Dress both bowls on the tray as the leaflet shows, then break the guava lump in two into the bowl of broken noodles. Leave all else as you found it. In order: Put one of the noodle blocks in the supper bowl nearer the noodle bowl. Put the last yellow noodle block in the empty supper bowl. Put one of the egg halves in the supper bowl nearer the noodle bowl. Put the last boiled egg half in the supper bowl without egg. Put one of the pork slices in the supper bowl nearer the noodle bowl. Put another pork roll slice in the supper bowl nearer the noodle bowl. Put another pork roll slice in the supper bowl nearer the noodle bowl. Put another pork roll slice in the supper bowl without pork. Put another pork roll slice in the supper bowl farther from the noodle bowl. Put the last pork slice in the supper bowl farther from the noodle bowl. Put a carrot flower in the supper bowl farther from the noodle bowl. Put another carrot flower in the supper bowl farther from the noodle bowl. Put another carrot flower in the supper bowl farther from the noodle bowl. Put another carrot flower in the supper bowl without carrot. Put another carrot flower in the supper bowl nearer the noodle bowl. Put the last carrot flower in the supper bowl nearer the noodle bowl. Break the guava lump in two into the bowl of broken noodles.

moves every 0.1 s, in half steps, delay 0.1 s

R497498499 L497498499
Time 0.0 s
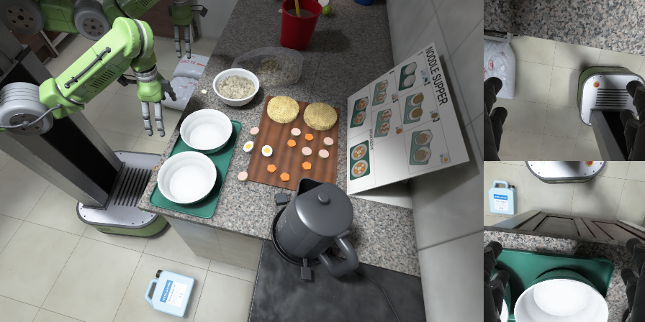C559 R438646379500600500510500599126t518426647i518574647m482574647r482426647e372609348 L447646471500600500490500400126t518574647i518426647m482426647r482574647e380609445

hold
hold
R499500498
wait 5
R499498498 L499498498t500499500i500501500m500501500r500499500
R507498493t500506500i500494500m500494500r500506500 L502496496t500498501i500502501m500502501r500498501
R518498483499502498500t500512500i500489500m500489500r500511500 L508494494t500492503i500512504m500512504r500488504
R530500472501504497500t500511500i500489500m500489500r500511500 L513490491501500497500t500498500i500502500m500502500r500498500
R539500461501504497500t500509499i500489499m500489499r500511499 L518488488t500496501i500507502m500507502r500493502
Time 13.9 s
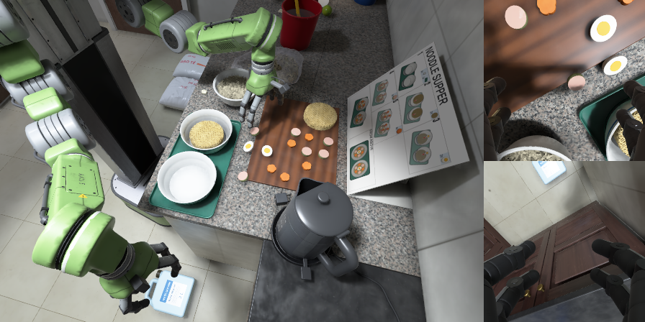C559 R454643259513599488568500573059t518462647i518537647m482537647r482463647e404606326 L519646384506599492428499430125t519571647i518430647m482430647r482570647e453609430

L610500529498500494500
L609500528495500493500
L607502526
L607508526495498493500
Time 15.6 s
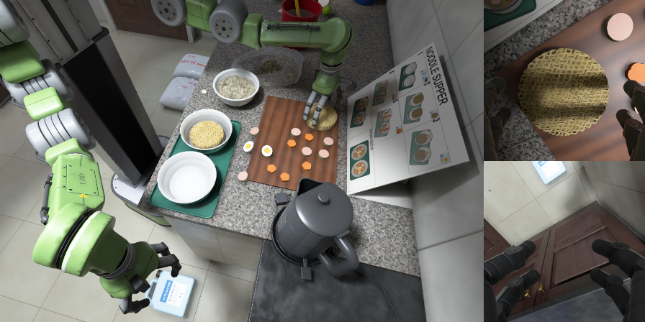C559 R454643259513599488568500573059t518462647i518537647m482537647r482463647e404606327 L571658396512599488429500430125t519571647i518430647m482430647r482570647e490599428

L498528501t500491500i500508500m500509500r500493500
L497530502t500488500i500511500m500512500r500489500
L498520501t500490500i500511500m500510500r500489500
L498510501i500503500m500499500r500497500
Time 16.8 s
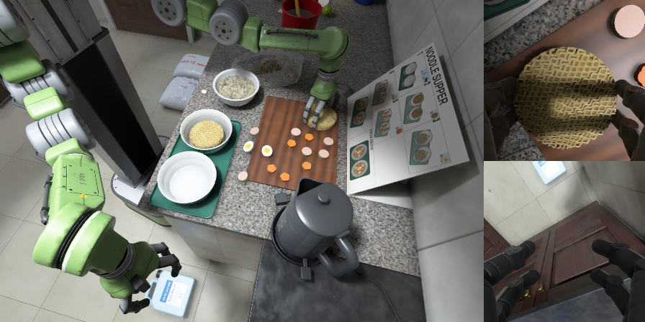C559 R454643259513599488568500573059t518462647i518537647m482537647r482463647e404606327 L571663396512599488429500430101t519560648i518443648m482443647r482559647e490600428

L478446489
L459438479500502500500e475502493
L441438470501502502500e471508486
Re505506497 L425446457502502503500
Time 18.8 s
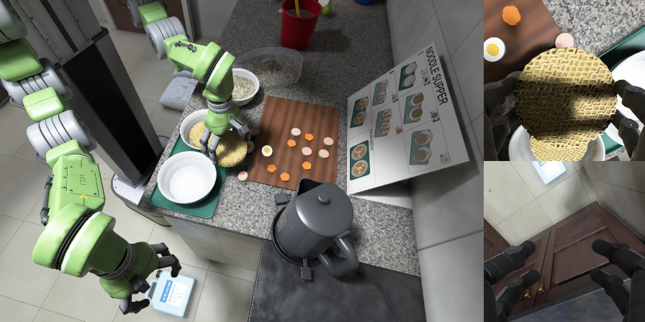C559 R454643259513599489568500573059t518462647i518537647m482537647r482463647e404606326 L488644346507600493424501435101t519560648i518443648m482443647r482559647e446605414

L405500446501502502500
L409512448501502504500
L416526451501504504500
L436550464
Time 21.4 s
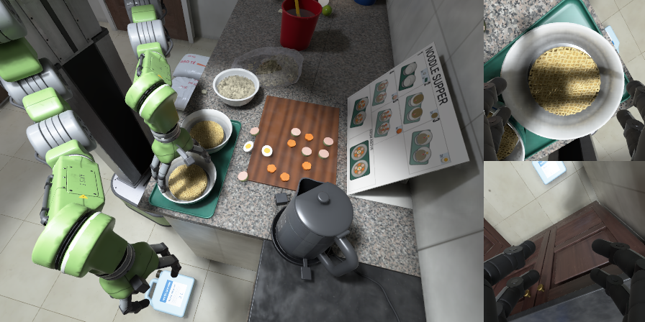C559 R454643259513599489568500573059t518462647i518537647m482537647r482463647e404606326 L460646329505600494423500436126t518573646i518431647m482430647r482570646e436601406

hold
hold
hold
L506496508t500498500i500503500m500502500r500497500
L512494514t500492500i500508500m500508500r500491500
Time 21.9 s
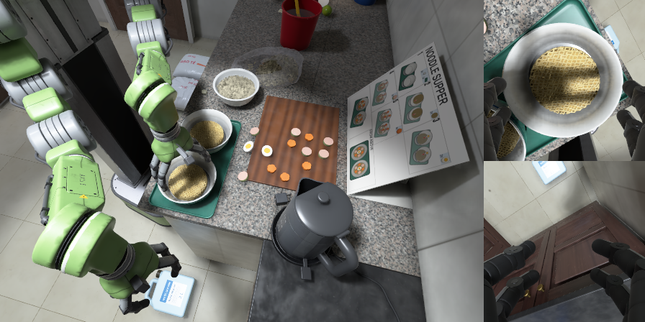C559 R454643259513599488568500573059t518462647i518537647m482537647r482463647e404606326 L460646329505600494423500436123t518570647i518431647m482430647r482570646e436601405

L521494520t500489500i500512500m500511500r500488500
L531494525500498500500t500490500i500511500m500511500r500488500
L541494532498490497500t500493500i500511500m500510500r500488500
L546496536495484493500t500495500i500512500m500510500r500488500
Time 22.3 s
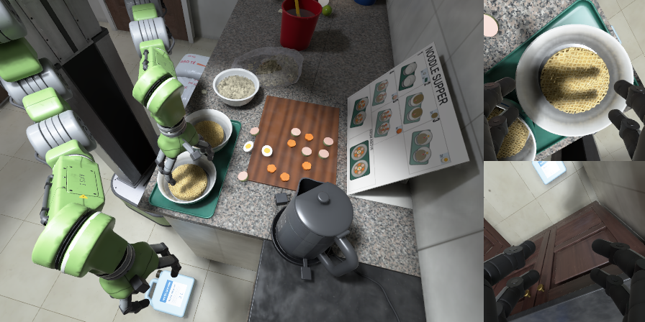C559 R454643259513599489568500573059t518462647i518537647m482537647r482463647e404606326 L464645333505600494423500436101t518559647i518442647m482441647r482558647e438601408

L548496538494482492500t500495500i500512500m500510500r500488499
L546498539494482492500t500494499i500512495m500511498r500488493
L546498539494480492500t500493500i500512490m500511494r500488489
L548498538494480492500t500492500i500512485m500512489r500487486
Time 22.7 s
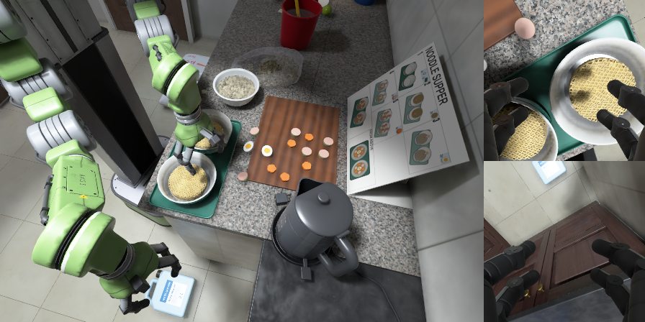C559 R454643259513599489568500573059t518462647i518537647m482537647r482463647e404606326 L475644340510599491432501427080t518552647i518456646m482453647r482544645e439603414

L546498536494480492500t500491496i500511488m500512486r500490490
L546500536497482492500t500491492i500503493m500510489r500496494
L546504536496480491500t500491489i500503498m500503494r500498498
L546506536496480491500t500488488m500502498
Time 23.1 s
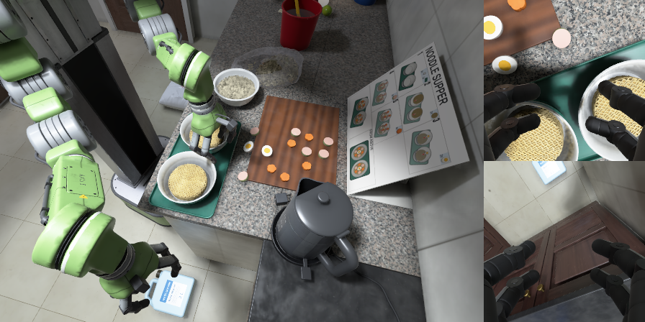C559 R454643259513599489568500573059t518462647i518537647m482537647r482463647e404606326 L485644347517598489443501418055t518541643i518470631m482469633r482530631e440605419

L545512537498480489500t500491496i500505499m500501499r500496499
L544516536498482489500t500498503i500508498m500506498r500493498
L543522534498482489500t500504502i500500499m500501500r500499500
L541526532496480491500t500500495i500498500r500502500
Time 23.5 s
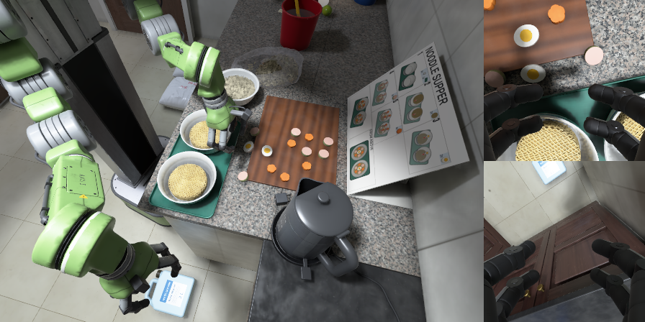C559 R454643259513599489568500573059t518462647i518537647m482537647r482463647e404606326 L495647354525596490455502411041t518530635i518473630m482471630r482527630e440608423

L538532530498480489500t500497493i500496501r500504501
L534538528498482489500t500499498i500501500m500502499r500499500
L527540522499486491500t500498500i500506498m500507497r500494498
L520542518498490494500t500500499i500498500m500498500r500502500
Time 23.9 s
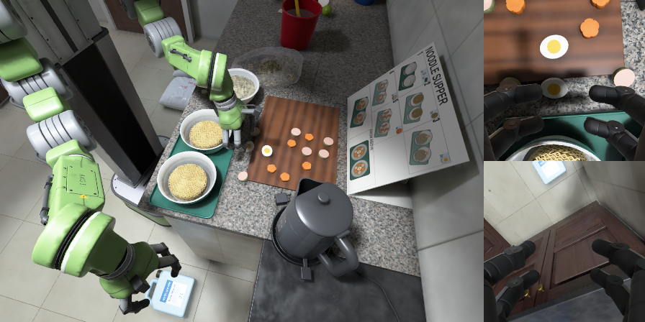C559 R454643259513599488568500573059t518462647i518537647m482537647r482463647e404606326 L503653360532594492468503405042t518530631i518472630m482472631r482528630e440612426

L513538513499494496500t500496498i500501500m500501500r500500499
L507532510t500499499i500496502m500496502r500504502
L503520505i500498501r500502501
L499512503
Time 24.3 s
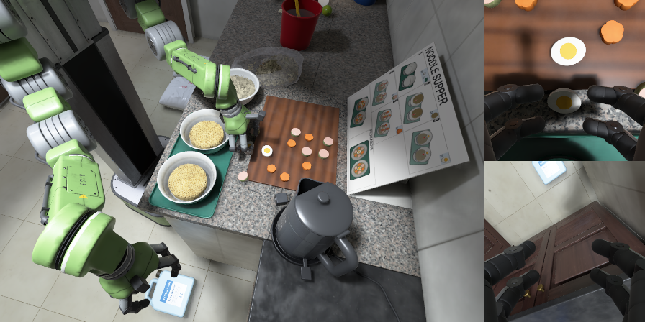C559 R454643259513599488568500573059t518462647i518537647m482537647r482463647e404606326 L507661362535593494473504404039t518528630i518473630m482473630r482527630e440616428

L498504501
hold
hold
hold
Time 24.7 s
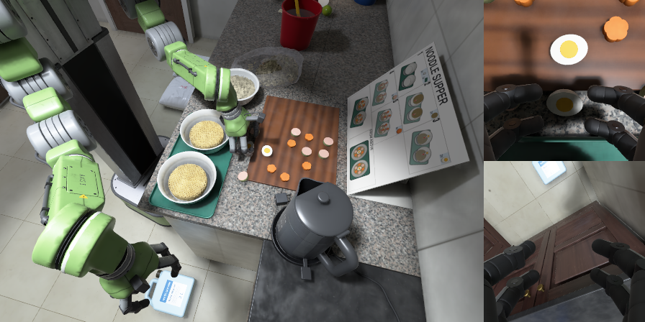C559 R454643259513599488568500573059t518462647i518537647m482537647r482463647e404606326 L507663362536593494473504404041t518529631i518471631m482471631r482529630e439616428

L499516503496500498500t500493500i500506500m500506500r500495500
L498534501494500495500t500488500i500511500m500511500r500489500
L497536502494500495500t500488500i500512500m500512500r500488500
L498524501t500501499i500501499m500502499r500499499
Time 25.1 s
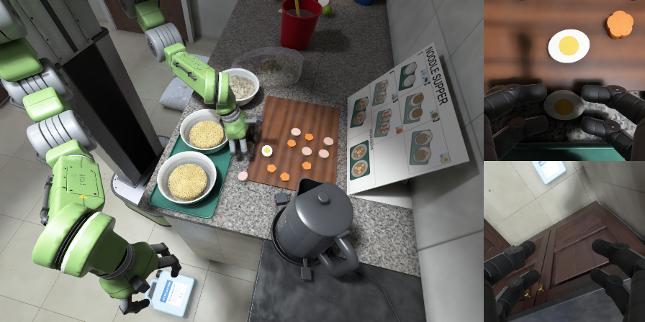C559 R454643259513599488568500573059t518462647i518537647m482537647r482463647e404606326 L507668362538592492473502404027t518520631i518478631m482478631r482523631e438618429

L499512503t500501499i500503498m500503498r500497498
Lt500507500i500501500m500501500r500499500
Lt500502499i500505499m500505499r500495499
Lt500500499i500506499m500506499r500494499
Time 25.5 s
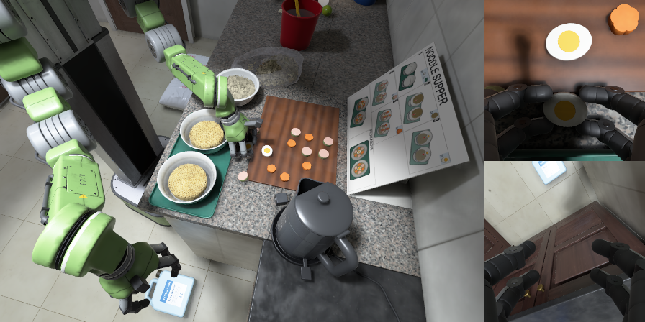C559 R454643259513599488568500573059t518462647i518537647m482537647r482463647e404606326 L507670362538592491473501404025t518522630i518481630m482482630r482519630e438620430

Lt500493501i500502501m500502501r500498501
Lt500494501i500499501m500500501r500501501
Lt500499501i500500501m500500501r500500501
L499498503t500500499i500504499m500503499r500497499
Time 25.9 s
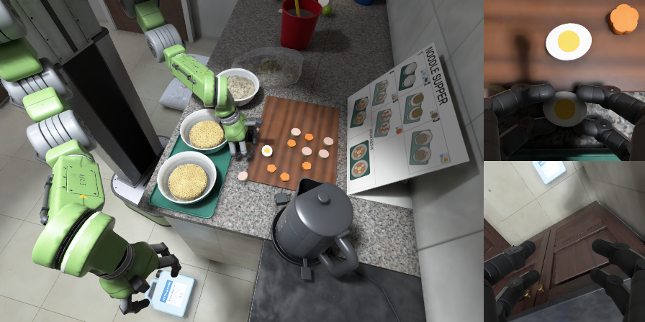C559 R454643259513599488568500573059t518462647i518537647m482537647r482463647e404606326 L507670362538592491473501404019t518518631i518483631m482485630r482517630e438620430

L499490503t500499499i500505498m500505498r500495498
L499482503t500497499i500506498m500505498r500494498
L497470502502500506500t500498500i500504498r500495499
L497464502503500515500m500503499
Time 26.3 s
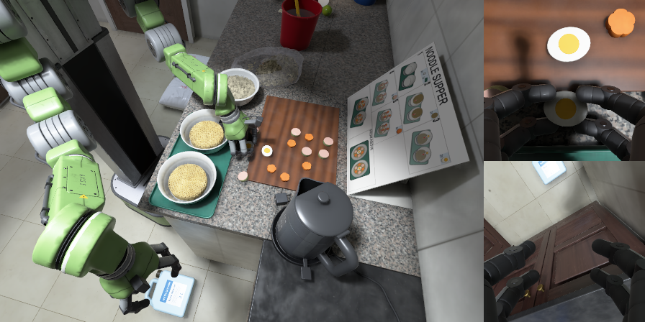C559 R454643259513599488568500573059t518462647i518537647m482537647r482463647e404606326 L507668362538592491473501404017t518518630i518484631m482487630r482517630e438619430

L497458502504498524500m500502499
L495458503505498525500t500499499r500496498
L489458505505500521500t500500499r500497498
L485462506503500515500i500503499m500501500r500497499
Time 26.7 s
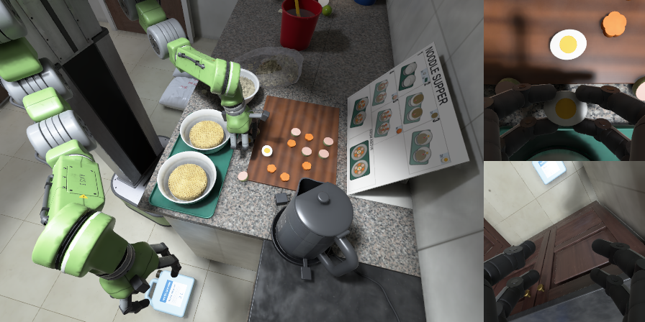C559 R454643259513599488568500573059t518462647i518537647m482537647r482463647e404606326 L505660362524597494473500404017t518518630i518484631m482487630r482516631e442613426

L487474506i500502499r500498499
hold
Lm500501500
Lt500501500m500500499
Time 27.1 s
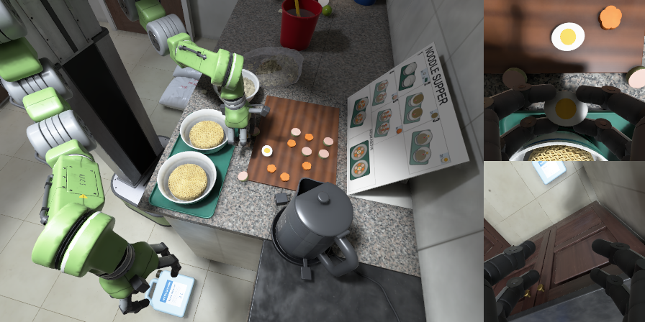C559 R454643259513599488568500573059t518462647i518537647m482537647r482463647e404606326 L503656363519598495474500404017t518518630i518484631m482487630r482517631e443609425

Lm500500499
Li500501500m500500499
L493494505500502500500t500499500i500502499m500501500
L481484508i500503499m500502500r500497499
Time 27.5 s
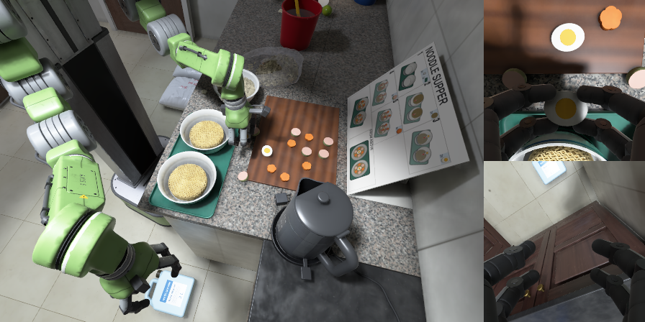C559 R454643259513599488568500573059t518462647i518537647m482537647r482463647e404606326 L503656363519598495473500404018t518519630i518484631m482487630r482517631e443609425

L470480513500508500500i500504498r500496498
L464484515499516498500
L465490512499526498500i500503499r500497499
L469494511501534497500e479514522
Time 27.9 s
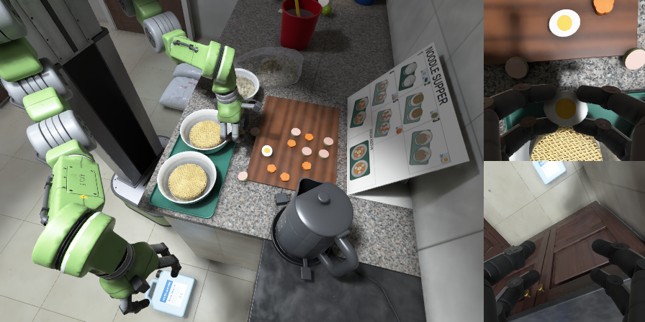C559 R454643259513599489568500573059t518462647i518537647m482537647r482463647e404606326 L497652365520598492465500406018t518518630i518484631m482487630r482517631e440609429

L474496511501538497500i500502499m500501500e483516521
Re502502499 L474496511499540498500r500498499e485516520
L475496510499540498500
L475496510499540498500t500501500m500500499
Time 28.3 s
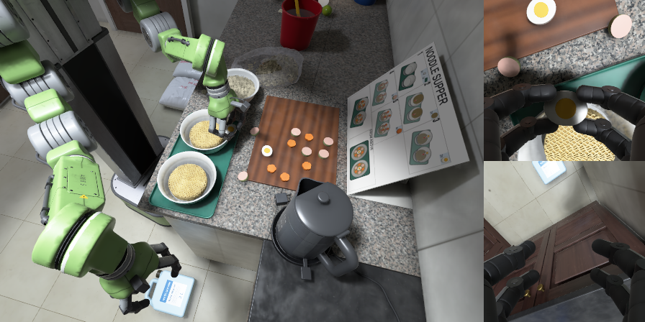C559 R454643259513599488568500573059t518462647i518537647m482537647r482463647e404607326 L492651367519597487441500419018t518518630i518484631m482487630r482517631e436612434

L475498510499540498500i500501499
L475498510498540497500
L475500510498538497500t500497501i500499500m500497501r500499500
L475500510499538498500m500497501
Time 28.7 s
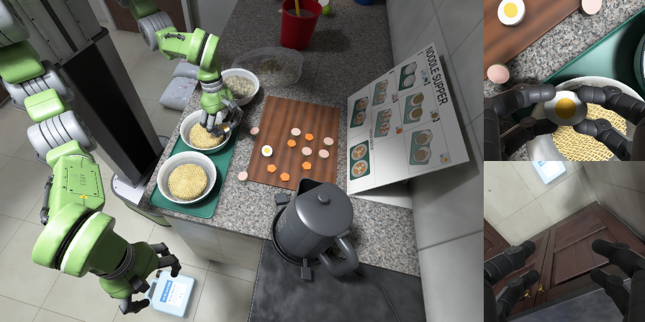C559 R454643259513599489568500573059t518462647i518537647m482537647r482463647e404607326 L486651368516597480420501440019t518519630i518484631m482487630r482517631e432614438

L478500507497532499500m500496501
Lt500499500i500501499
L495500503500504500500
Lm500501500
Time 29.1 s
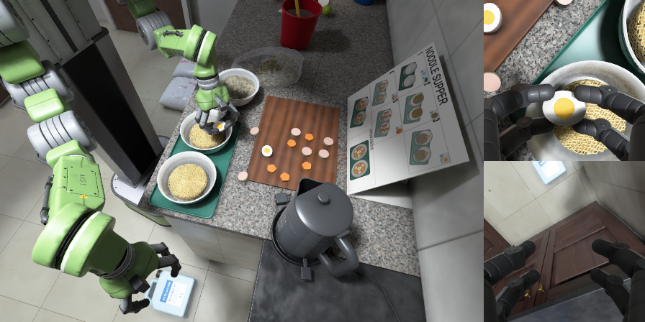C559 R454643259513599488568500573059t518462647i518537647m482537647r482463647e404607326 L483651369513596477411501455017t518516631i518483631m482483631r482516631e430616441

Lt500500499m500501500
Li500502499r500499499
hold
hold
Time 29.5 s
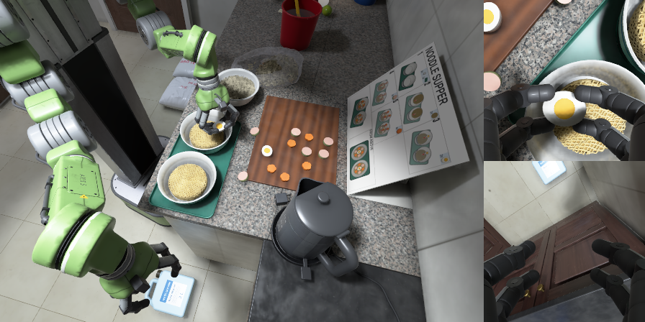C559 R454643259513599488568500573059t518462647i518537647m482537647r482463647e404607326 L483651369513596477411502455017t518516630i518483631m482483631r482516631e430615441

L495500503500508500500
L489500505499516498500
L487500506497518499500i500502499e495510506
Re502500499 L487500506497520499500e496512505
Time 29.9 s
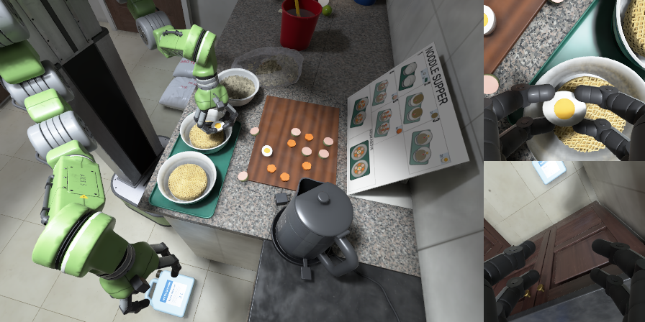C559 R454643259513599489568500573059t518462647i518537647m482537647r482463647e404607326 L482651369512596476408502461017t518516630i518483631m482483631r482516630e429616442

L483502507497528499500t500499500
L478506507497536499500
L474510508497538499500i500503499
L476512507497538499500
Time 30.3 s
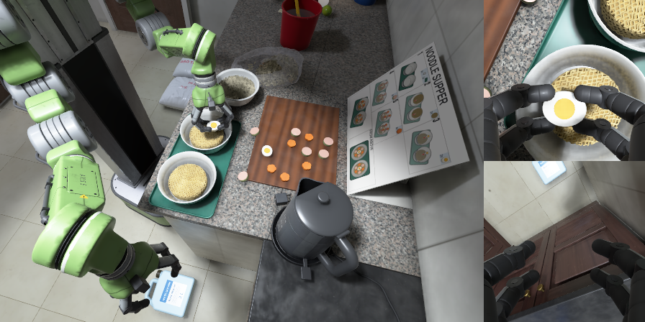C559 R454643259513599488568500573059t518462647i518537647m482537647r482463647e404607326 L478653370507596472402502482017t518516630i518483631m482483631r482516630e428618444

L477516509497536499500
L478520510497530499500m500501500
L480528509498522501500r500499500
L483532507500512500500
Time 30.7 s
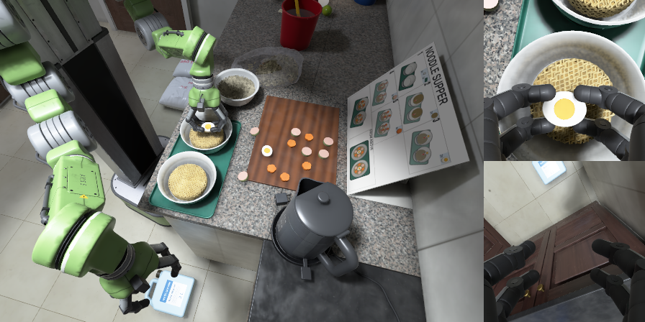C559 R454643259513599488568500573059t518462647i518537647m482537647r482463647e404607326 L473656372501595469400502506016t518516630i518484631m482484631r482516631e426620447

L489528505500506500500
L494518502
L498506501
hold
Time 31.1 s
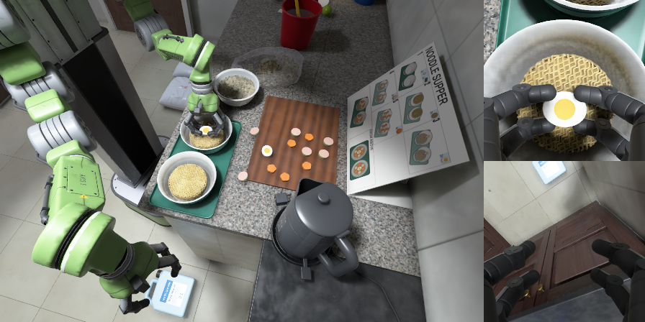C559 R454643259513599488568500573059t518462647i518537647m482537647r482463647e404607326 L471661372499595469401502510015t518516630i518485630m482484631r482516631e424622449

L498502504t500500501
Lm500501499r500498499
Lt500503500i500498499m500498499r500501499
Lt500510501i500491499m500491499r500508499
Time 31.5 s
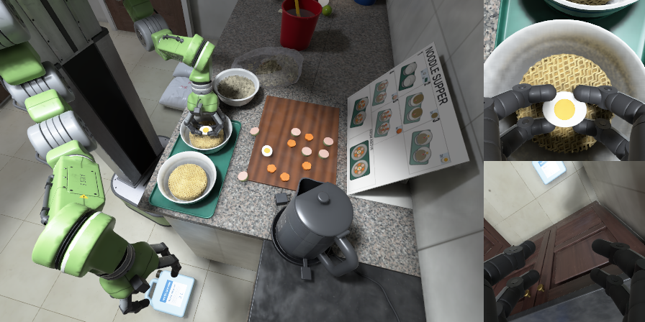C559 R454643259513599488568500573059t518462647i518537647m482537647r482463647e404607326 L471661372499595469401502510015t518516631i518485630m482484630r482516631e424622449

L499500503t500517501i500485499m500484499r500515499
Li500484500m500485500r500513500
L498494501t500506501i500492501m500493501r500507501
L498494501t500499500i500498501m500499501
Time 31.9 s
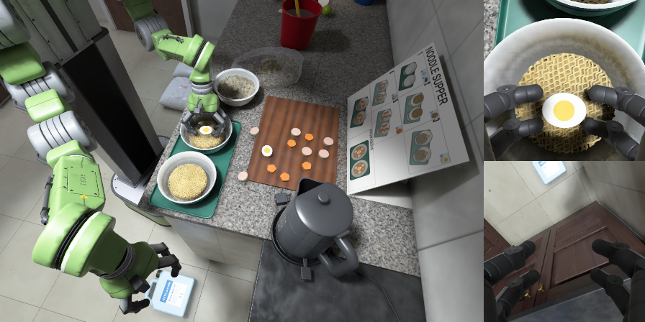C559 R454643259513599488568500573059t518462647i518537647m482537647r482463647e404607326 L471661372499595469401502510045t518531632i518470630m482470630r482529630e424622449

L498494501i500502501
L501490502t500498498m500502500
L499484503t500499499
L499474503
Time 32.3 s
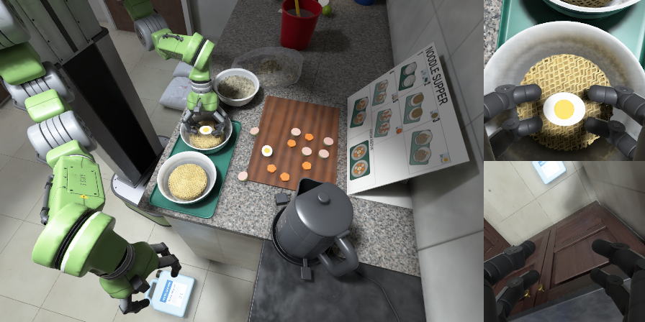C559 R454643259513599488568500573059t518462647i518537647m482537647r482463647e404607326 L471660372499595469401502510042t518529631i518471631m482471631r482529631e424621449

L503468501
L529472492502500499500
L556484483504502499500
L582492475510506500500
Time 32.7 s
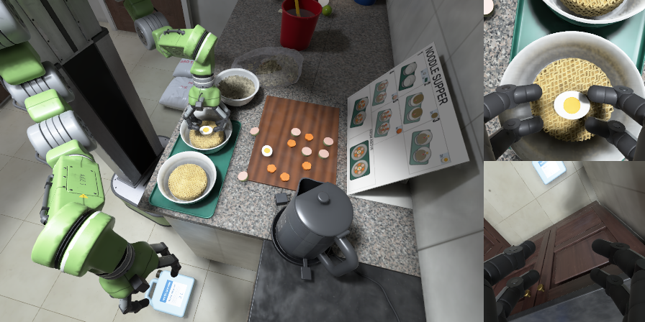C559 R454643260513599488568500573059t518462647i518537647m482537647r482463647e404607326 L475654371499595470401502510042t518529631i518471631m482471631r482529631e426619446

L595494472516508499500
L599494471521510498500
L597498472522512497500
L597504472521512495500
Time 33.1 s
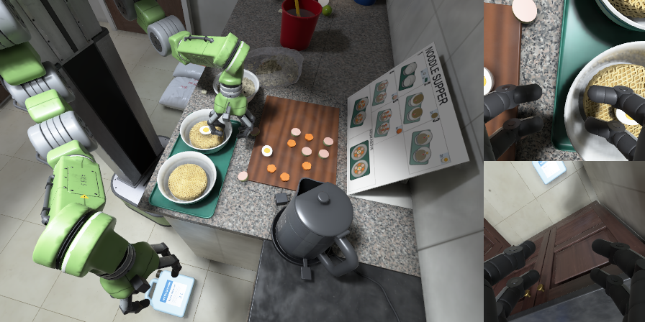C559 R454643259513599488568500573059t518462647i518537647m482537647r482463647e404607326 L494654365497598482401500517042t518529631i518471631m482471631r482529631e441614431

L595510472520512494500
L587516475517510493500
L575524478515508494500
L556528486508506494500
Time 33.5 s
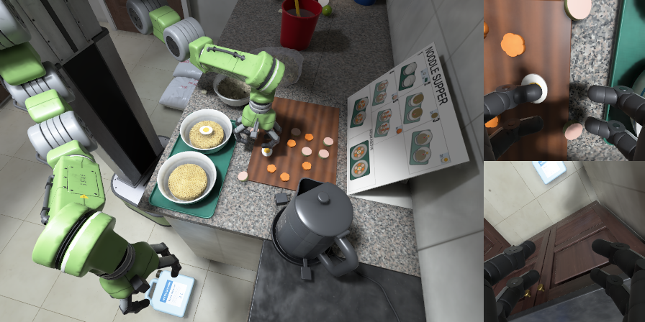C559 R454643259513599488568500573059t518462647i518537647m482537647r482463647e404607326 L514657360498600497403499525042t518529631i518471631m482471631r482529631e458607416

L538530491504504495500
L518526498
L504518499
hold
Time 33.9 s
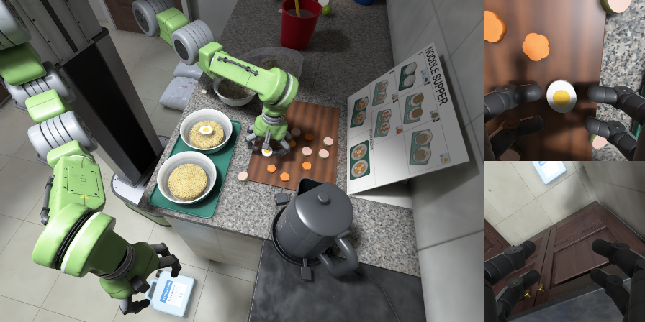C559 R454643259513599488568500573059t518462647i518537647m482537647r482463647e404607326 L521663358499600501404499527042t518529631i518471631m482471631r482529631e465605410

L499502503
hold
hold
L498498501496500501500t500503500i500497500m500497500r500502500
L498498501491500501500r500503500
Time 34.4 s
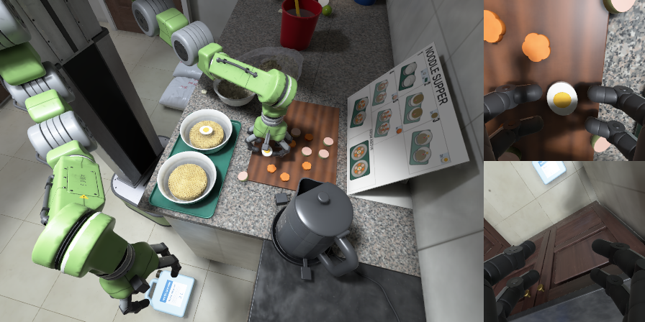C559 R454643259513599488568500573059t518462647i518537647m482537647r482463647e404607326 L521663357500600500404500527042t518529631i518471631m482471631r482529631e465606411

L498496501486500505500i500497500
L497496499480500506500
L499494498476500507500
L499496498471500508500
